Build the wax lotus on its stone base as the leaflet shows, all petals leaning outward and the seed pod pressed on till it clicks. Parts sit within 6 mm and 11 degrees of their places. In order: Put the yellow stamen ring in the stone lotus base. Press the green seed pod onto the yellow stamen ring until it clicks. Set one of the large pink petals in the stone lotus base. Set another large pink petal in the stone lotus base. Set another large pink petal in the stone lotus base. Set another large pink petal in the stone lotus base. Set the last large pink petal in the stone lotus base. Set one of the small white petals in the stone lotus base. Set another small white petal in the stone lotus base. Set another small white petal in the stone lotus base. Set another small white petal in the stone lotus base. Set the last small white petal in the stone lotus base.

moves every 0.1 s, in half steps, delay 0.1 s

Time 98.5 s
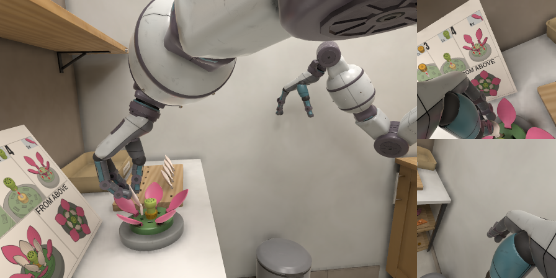C512 R586532521500600500434499575119t521486652i530630654m506630655e683561506 L453558390516598508592482535000t521451653i533434655m509433654e522478293

L500504500499498502500
L500508500498498503500
L500512500
L500512500
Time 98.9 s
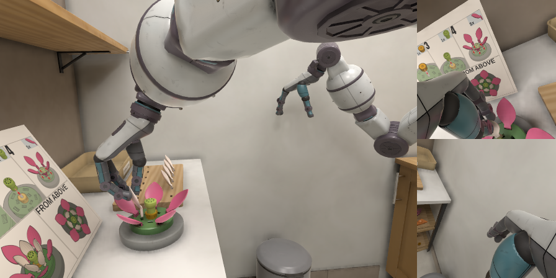C512 R586532521500600500434500575119t521486652i530630654m506630655e683561506 L453559390514599507592484536000t521451653i533434655m509434654e522479293

L500508500
L500506500
hold
L500504500
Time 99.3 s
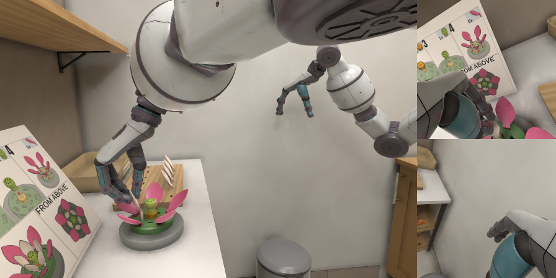C512 R586532521500600500434500575119t521486652i530630654m506630655e683561506 L453561390514599507592484536000t521451653i533434655m509434654e522479294

L500504500
L501506498
L501508498
L500510500
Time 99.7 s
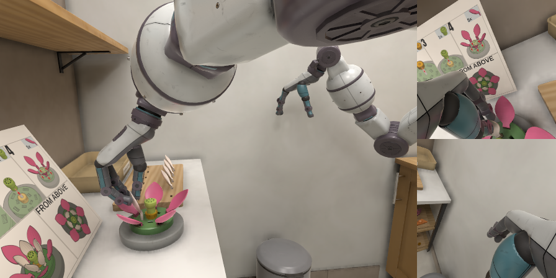C512 R586532521500600500434500575119t521486652i530630654m506630655e683561506 L453562390514599507592484536000t521451653i533434655m509434654e522479294

L500510500
L500510500
L500510500
L500510500
